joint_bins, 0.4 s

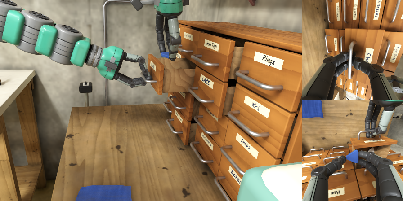R joints -17 13 3 6 -6 35 -44, 720 -81 305, 22 4 -97, 56 81 16, 29, tips 0 -24 145, 12 22 146, -12 22 147. L joints -24 5 31 27 20 -2 94, 746 13 211, 76 -53 -37, 30 -21 93, 0, tips 0 0 141, 12 -1 144, -12 -1 144. Camera 263 -425 404, 70 61 -38, 67 -74 5

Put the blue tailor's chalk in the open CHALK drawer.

123 127 125 134 132 109 140 28 128 128 128 128 128 128 128 128 128 139 126 129 132 126 127 125 0 128 128 128 128 128 128 128 128 128
